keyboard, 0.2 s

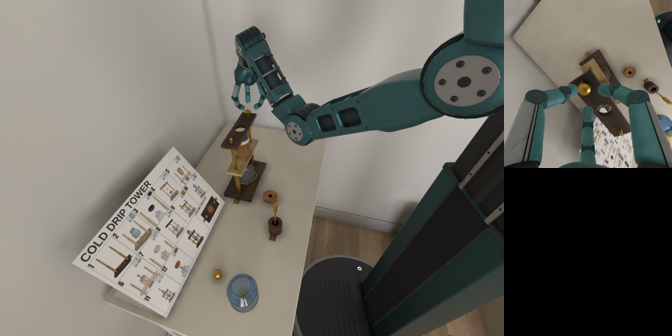R -40 425 767, -6 100 7, 10 8 -99, 38, tips 0 -27 152, 24 14 152, -24 14 152. Base. Camera 1474, -5 70 71, 100 7 0

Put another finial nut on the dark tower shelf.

> d16 r8 s14 i8 e1 j6 z4
